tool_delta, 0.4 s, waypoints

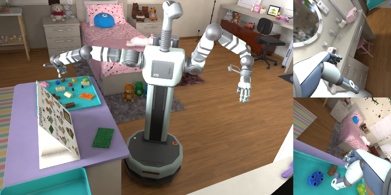R -619 852 1609, -1 100 0, 7 0 100, 25, tips 13 13 90, 14 65 92, 5 36 62, -8 34 56. L 575 647 1096, 0 100 0, 12 0 99, 81, tips 13 10 103, 18 -89 104, 3 -90 105, -11 -90 102. Base. Camera 1688, 3 53 85, 100 -6 0

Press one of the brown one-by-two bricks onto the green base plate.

R490501542500500501501t500501499i500500499m500500499r500501500 L500500500500500500500 B500500500
